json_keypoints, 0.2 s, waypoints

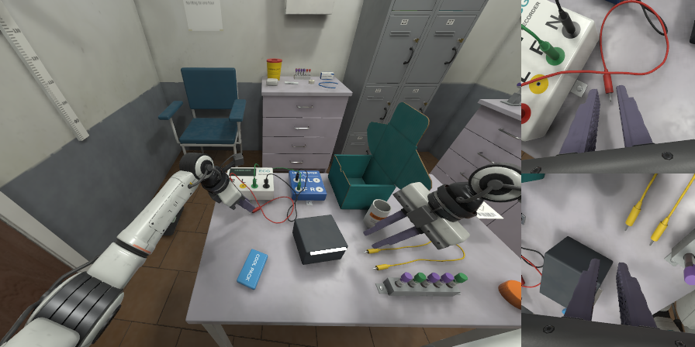R 335 -380 105, 24 34 -91, -95 -12 -29, 24. L 575 -92 56, 16 -47 -87, -95 -32 0, 24. Base. Camera 152 -22 556, 74 -20 -65, -26 -96 0
{"right": {"points": [306.4, -421.8, 214.0, 355.8, -377.9, 111.5, 314.3, -383.0, 98.7]}, "left": {"points": [555.3, -35.5, 159.5, 553.9, -99.4, 55.6, 595.4, -85.2, 55.6]}, "base": [0.0, 0.0, 0.000]}

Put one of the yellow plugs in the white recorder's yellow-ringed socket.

{"right": {"points": [289.1, -469.0, 192.1, 326.8, -419.8, 87.0, 283.6, -419.1, 81.0]}, "left": {"points": [556.1, -35.8, 160.5, 554.9, -99.7, 56.6, 596.4, -85.4, 56.6]}, "base": [0.1, -0.1, 0.000]}
